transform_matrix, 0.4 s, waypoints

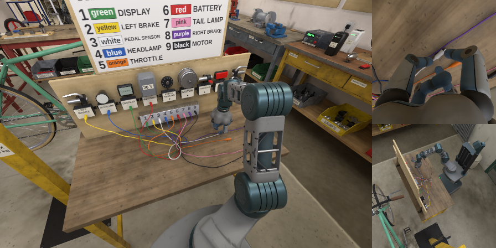R 472 -318 48, 6 -5 -100, -100 5 -7, 13, tips 0 -16 158, 45 0 157, 0 16 158, 23 0 98. Base. Head -27 43. Camera 13 125 671, 64 -33 -69, -46 -89 0
matrix: -0.056 -0.996 0.064 0.472 -0.997 0.053 -0.048 -0.318 0.044 -0.066 -0.997 0.048; gripper: 0.013; thumb: 0.000 -0.016 0.158; index: 0.045 0.000 0.157; middle: 0.000 0.016 0.158; ring: 0.023 0.000 0.098
base: 0.000 0.000 0.000
head: -0.479 0.758

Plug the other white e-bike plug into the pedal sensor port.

matrix: -0.058 -0.984 0.171 0.474 -0.998 0.057 -0.012 -0.320 0.002 -0.171 -0.985 0.021
head: -0.476 0.757
